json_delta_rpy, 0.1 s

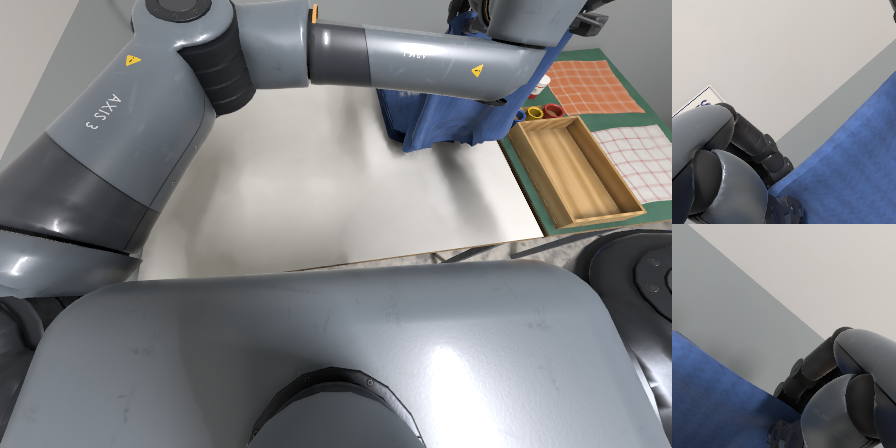R 587 -464 372, 23 3 -97, 96 12 23, 3, tips 16 40 122, 25 58 125, 6 60 124, -13 55 122. L 572 -267 363, 49 -6 -87, -86 12 -50, 3, tips 18 -40 122, 25 -60 125, 6 -59 125, -13 -53 121. Base. Head -3 69. Camera 106 -4 604, 36 -2 -93, -6 -100 0

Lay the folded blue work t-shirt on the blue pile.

{"right": {"position": {"x": 5.1, "y": 0.8, "z": -2.4}, "grip": 0.00}, "left": {"position": {"x": 4.0, "y": -0.6, "z": -2.9}, "grip": 0.00}}
